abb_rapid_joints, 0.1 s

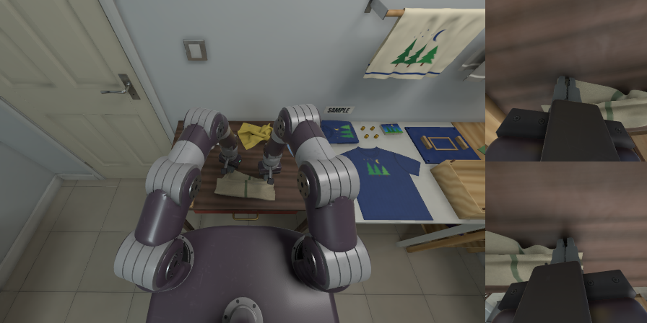R joints -10 52 28 85 0 15 3, 446 -118 793, 0 0 -100, 12 -99 0, 6. L joints -17 65 11 79 0 24 -7, 493 58 793, 1 0 -100, -41 -91 0, 6. Torso joints 756. Base. Head 0 57. Camera 11 0 1618, 54 0 -84, 0 -100 0
T_ROB_R: MoveAbsJ [-10.5,52.2,27.9,84.7,0.0,15.4,3.4], vmax, fine, tool0;
T_ROB_R: g_MoveTo 6.1;
T_ROB_L: MoveAbsJ [-16.9,65.2,11.0,79.4,-0.3,23.8,-6.7], vmax, fine, tool0;
T_ROB_L: g_MoveTo 6.3;
Set_torso [755.5];
Set_base [0.0,0.0,0.0];
Set_head [0.1,57.3];

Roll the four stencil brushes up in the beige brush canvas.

T_ROB_R: MoveAbsJ [-10.6,52.3,27.5,84.4,0.0,16.0,3.9], vmax, fine, tool0;
T_ROB_R: g_MoveTo 5.3;
T_ROB_L: MoveAbsJ [-16.6,65.0,11.1,79.6,-0.3,23.8,-6.6], vmax, fine, tool0;
T_ROB_L: g_MoveTo 4.8;
Set_base [0.0,0.1,0.0];
